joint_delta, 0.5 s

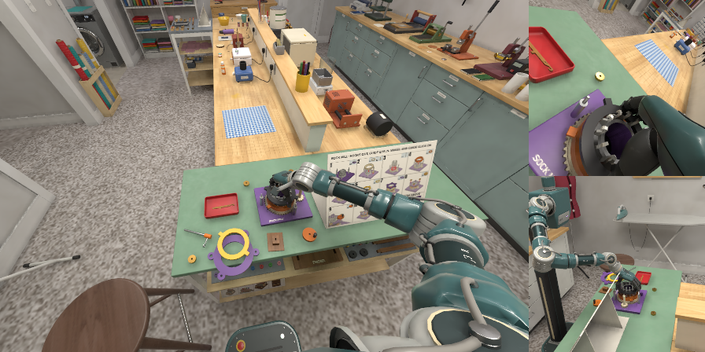R joints 44 49 -68 95 42 -47 33, 561 -159 80, -3 1 -100, 94 33 -3, 96, tips 16 -16 121, 21 109 122, 4 107 125, -12 104 122, -28 102 103. Torso joints 874. Base. Head -10 50. Camera 130 -18 731, 63 -11 -77, -18 -98 0

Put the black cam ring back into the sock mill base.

R500495483485491519508499t498511502i499490503m501490502r501495501l500500500 B500500500 E500500
